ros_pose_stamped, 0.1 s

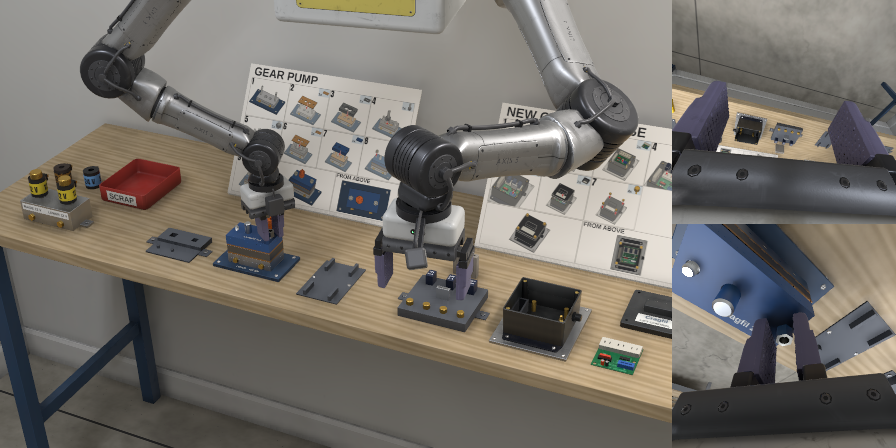R 25 -219 89, 1 0 -100, -71 71 0, 20. L 585 258 414, 0 0 -100, 0 -100 0, 94. Base. Camera 1737 584 1206, -80 -31 -51, -34 94 -4
right_pose: {position: {x: 0.0254, y: -0.2194, z: 0.0892}, orientation: {x: -0.383, y: 0.924, z: 0.000, w: 0.003}}
right_gripper: {position: 0.0199}
left_pose: {position: {x: 0.5849, y: 0.2577, z: 0.4139}, orientation: {x: -1.000, y: 0.000, z: 0.000, w: 0.000}}
left_gripper: {position: 0.0940}
base: {forward: 0.0000, left: 0.0000, turn_left: 0.000}

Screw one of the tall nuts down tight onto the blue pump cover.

right_pose: {position: {x: 0.0250, y: -0.2191, z: 0.0892}, orientation: {x: -0.606, y: 0.795, z: 0.001, w: 0.003}}
left_pose: {position: {x: 0.5849, y: 0.2578, z: 0.4141}, orientation: {x: -1.000, y: 0.000, z: 0.000, w: 0.000}}
base: {forward: 0.0000, left: 0.0001, turn_left: 0.000}
